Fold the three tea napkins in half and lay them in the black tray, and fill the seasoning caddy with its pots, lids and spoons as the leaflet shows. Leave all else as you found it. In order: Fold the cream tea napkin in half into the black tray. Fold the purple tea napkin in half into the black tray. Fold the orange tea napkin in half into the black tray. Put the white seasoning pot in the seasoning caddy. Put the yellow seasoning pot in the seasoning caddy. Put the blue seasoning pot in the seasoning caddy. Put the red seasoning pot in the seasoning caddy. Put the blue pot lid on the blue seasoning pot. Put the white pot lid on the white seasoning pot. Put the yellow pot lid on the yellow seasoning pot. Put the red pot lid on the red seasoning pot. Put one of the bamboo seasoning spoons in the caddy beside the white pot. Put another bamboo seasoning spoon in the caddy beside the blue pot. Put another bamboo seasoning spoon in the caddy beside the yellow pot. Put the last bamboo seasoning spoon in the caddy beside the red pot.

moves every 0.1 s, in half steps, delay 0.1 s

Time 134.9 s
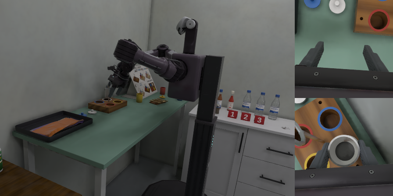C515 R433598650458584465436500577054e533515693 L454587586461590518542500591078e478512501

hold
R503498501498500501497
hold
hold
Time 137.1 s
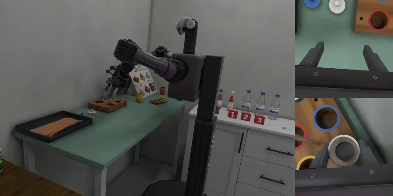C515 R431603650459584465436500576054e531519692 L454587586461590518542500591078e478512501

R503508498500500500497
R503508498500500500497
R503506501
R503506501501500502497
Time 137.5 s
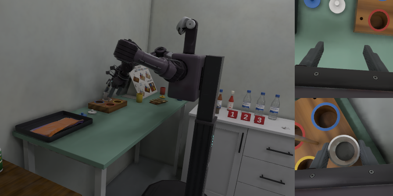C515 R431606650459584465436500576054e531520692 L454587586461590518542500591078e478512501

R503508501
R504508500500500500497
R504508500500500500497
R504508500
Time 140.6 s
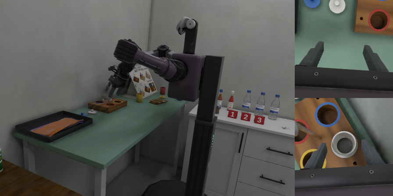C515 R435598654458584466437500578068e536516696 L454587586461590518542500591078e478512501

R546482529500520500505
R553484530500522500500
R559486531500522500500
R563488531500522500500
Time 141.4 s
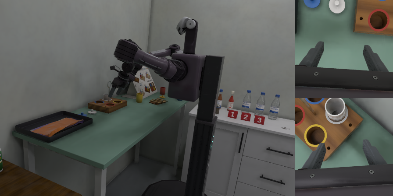C515 R459592667449584481465500594073e561512710 L454587586461590518542500591078e478512501

R562498532500520500500
R564502533500522500500
R571506536500522500500
R573508537499522498500
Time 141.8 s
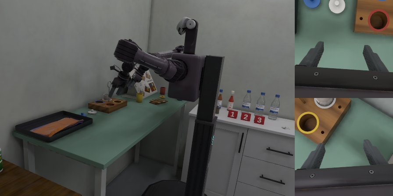C515 R472592675446584489480500598076e575515714 L454587586461590518542500591078e478512501

R573512537499522498500
R567514534502522499500
R559516531502522499500
R546518525500522500500
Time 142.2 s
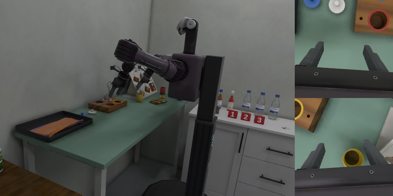C515 R488594683445584498497500600076e592522716 L454587586461590518542500591078e478512501

R533522518500522500500
R517530509500516500500
R502538503500510500500e481510504
R490544503502506499500e473514506
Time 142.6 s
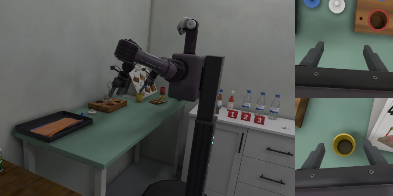C515 R495600687446584506512500599076e598526716 L454587586461590518542500591078e478512501

R488548502500504500500e471510505
R487540501500504500500
R490526499
R496512497
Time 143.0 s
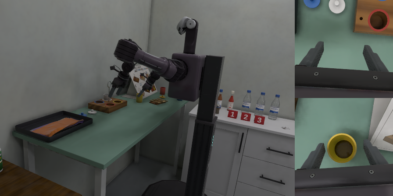C515 R492610688446584509516500599076e592528717 L454587586461590518542500591078e478512501

hold
R502498499
hold
R502500499500500500497
R502500499500500500497
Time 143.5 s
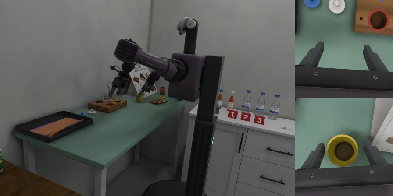C515 R491611688446584509517500599076e591529717 L454587586461590518542500591078e478512501

R502498499
hold
hold
R502498499500500500497
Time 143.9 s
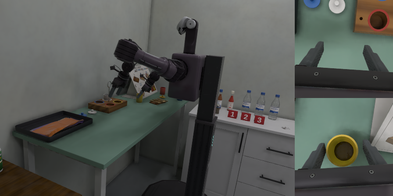C515 R491611688446584509517500599073e591529717 L454587586461590518542500591078e478512501

hold
R502498499500500500497
hold
R501498497500500500497
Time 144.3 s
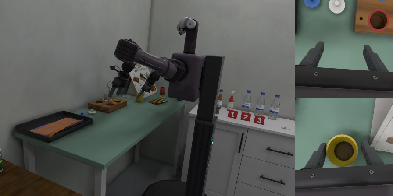C515 R492611688446584509517500599067e591529717 L454587586461590518542500591078e478512501

hold
R502500499500500500497
hold
R502498499500500500497
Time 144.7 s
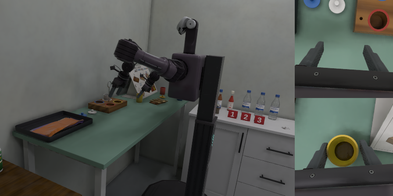C515 R491611688446584509517500599061e591528717 L454587586461590518542500591078e478512501

hold
R502498499501500502497
hold
R502500499500500500497
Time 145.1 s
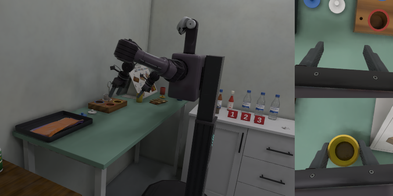C515 R491611688446584509517500599055e591529717 L454587586461590518542500591078e478512501

hold
R502498499500500500497
hold
R502498499500500500497
R502498499500500500497
R502498499500500500497
R502498499500500500497
R502498499500500500497
R502498499500500500497
R502498499500500500497
R502498499500500500497
R502498499500500500497
R502498499500500500497
R502498499500500500497
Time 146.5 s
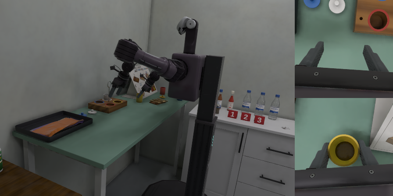C515 R491611688446584508516501599054e591529717 L454587586461590518542500591078e478512501

R502498499500500500497
R502500499501500502497
R502500499501500502497
hold
R501490497499500498497
R502476495499500498497
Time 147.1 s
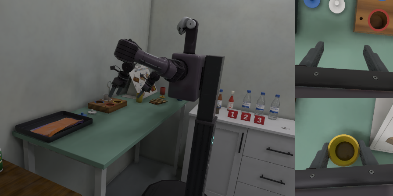C515 R491611688446583509516500599054e592529717 L454587586461590518542500591078e478512501

R499460489502498499497
R496452484502498499497
R488454475500496500497
R479462466500496500497
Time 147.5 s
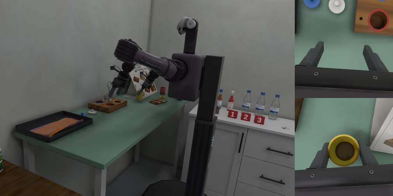C515 R491604686447584508515500599054e590527717 L454587586461590518542500591078e478512501

R469470458500496500497
R460474449500494500497e428466490
R457480444500494500497
R455484440500496500497
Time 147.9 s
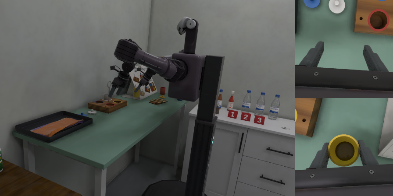C515 R484598677446584506512500599054e579521716 L454587586461590518542500591078e478512501

R456488442500496500497
R458492446501494502497
R457496448501494502497
R456498451500494500497e432488469
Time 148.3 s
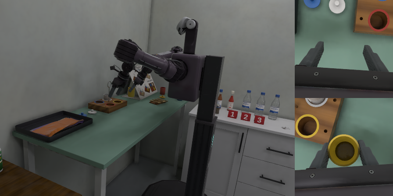C515 R474595665446584505508500600054e563516712 L454587586461590518542500591078e478512501

R456498451500494500497e436490467
R456500451500494500500e441498469
R458500450498494501500e445500467
R457500453498494501497e448498465
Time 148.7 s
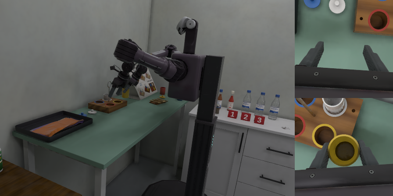C515 R464596654446584502504499600054e549514705 L454587586461590518542500591078e478512501

R462502457501494502500
R471508464501496502500
R478512473498498501497
R485514481498500501497
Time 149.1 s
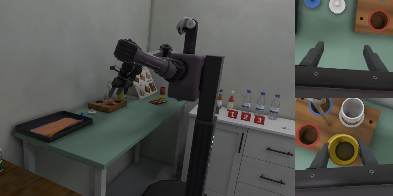C515 R455597644446584500500499600054e539514698 L454587586461590518542500591078e478512501

R493510488
R500504496
hold
hold
